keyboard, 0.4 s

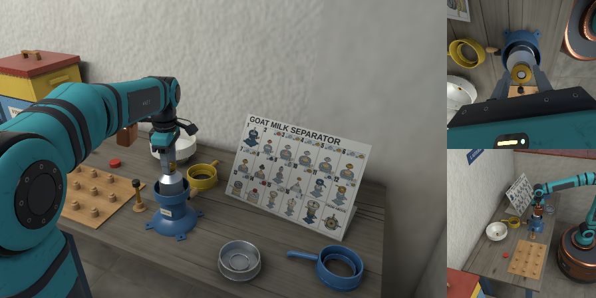R -162 516 799, 0 100 0, -18 0 -98, 47. Camera 724, 0 50 87, 100 0 0

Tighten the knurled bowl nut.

> r1 q47
